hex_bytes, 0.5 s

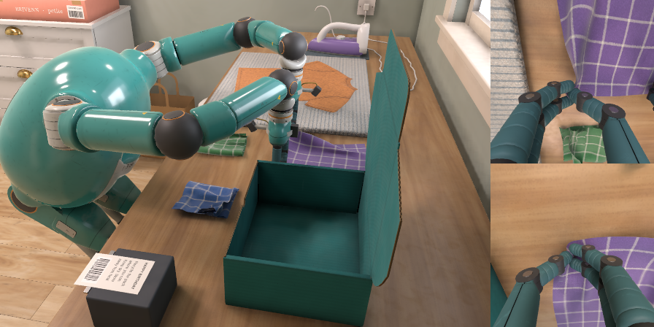R 83 604 951, 0 100 2, 22 -2 98, 0, tips 0 -9 146, 12 4 148, -12 3 147. L 122 564 1112, -1 100 -1, -22 -1 -97, 0, tips 0 3 145, 12 -5 146, -12 -4 146. Base. Camera 1382, 0 53 85, 100 0 0

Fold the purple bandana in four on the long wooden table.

80E7F1790800800800FFA8008A977480077779280076C799800800800800800800FFF800800800800800800800800800800800800
